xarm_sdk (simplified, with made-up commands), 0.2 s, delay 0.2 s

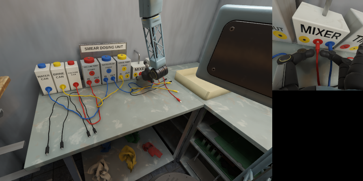R 748 -300 846, 77 -33 -54, -26 -94 20, 14, tips 0 -21 159, 30 126 156, 0 16 161, -30 126 156. Camera 119 391 1332, 59 -58 -56, -67 -74 7
arm.set_servo_cartesian([748.1, -300.2, 845.7, 159.8, -54.5, 1.1])
arm.set_gripper_position(80)
arm.move_thumb(0.0, -21.3, 158.9)
arm.move_index(30.3, 125.9, 155.8)
arm.move_middle(0.0, 16.4, 160.6)
arm.move_ring(-30.3, 126.0, 155.6)

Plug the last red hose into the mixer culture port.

arm.set_servo_cartesian([743.6, -299.6, 844.5, 147.3, -64.2, 13.2])
arm.set_gripper_position(74)
arm.move_thumb(0.0, -19.2, 157.8)
arm.move_index(30.3, 124.9, 156.3)
arm.move_middle(0.0, 16.9, 160.6)
arm.move_ring(-30.3, 125.6, 155.8)
